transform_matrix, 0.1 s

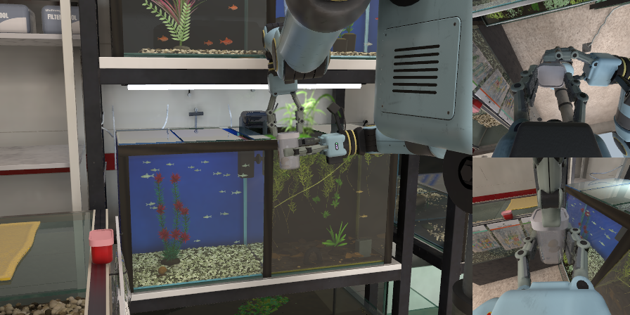R 630 67 157, 22 97 -13, 97 -22 -4, 43. L 633 63 206, -6 -9 -99, -22 -97 11, 48. Camera -473 493 351, 95 -26 -18, -26 -97 0
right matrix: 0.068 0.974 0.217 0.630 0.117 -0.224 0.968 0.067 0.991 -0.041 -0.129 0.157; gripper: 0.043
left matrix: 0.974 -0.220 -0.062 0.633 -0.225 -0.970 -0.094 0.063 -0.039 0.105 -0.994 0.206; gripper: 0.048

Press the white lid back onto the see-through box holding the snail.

right matrix: 0.064 0.974 0.219 0.629 0.112 -0.225 0.968 0.066 0.992 -0.037 -0.123 0.155; gripper: 0.030
left matrix: 0.974 -0.217 -0.066 0.633 -0.223 -0.969 -0.101 0.064 -0.042 0.114 -0.993 0.208; gripper: 0.037
